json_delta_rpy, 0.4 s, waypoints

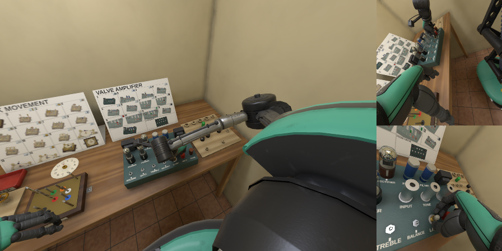R 377 -201 86, 1 0 -100, 60 -80 1, 17, tips 15 31 125, 24 62 125, 6 63 125, -10 40 62, -22 40 56. L 316 243 163, 0 0 -100, -26 97 0, 96, tips 15 12 123, 21 -106 124, 4 -106 125, -13 -107 122, -28 -104 102. Base. Head -37 42. Camera 74 -50 588, 58 -45 -68, -60 -80 1

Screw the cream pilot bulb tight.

{"right": {"position": {"x": 0.3, "y": -0.2, "z": -0.6}, "rotation": {"roll": -0.1, "pitch": 0.1, "yaw": 28.6}, "grip": 0.18, "thumb": {"thumb_x": 0.2, "thumb_y": -0.2, "thumb_z": 0.0}, "index": {"index_x": 0.0, "index_y": 0.1, "index_z": 0.0}, "middle": {"middle_x": 0.4, "middle_y": -0.3, "middle_z": 0.0}, "ring": {"ring_x": 0.0, "ring_y": 0.2, "ring_z": 2.7}, "little": {"little_x": 0.0, "little_y": -0.2, "little_z": 2.2}}, "base": {"forward": -0.1, "left": 0.0, "turn_left": 0.0}}
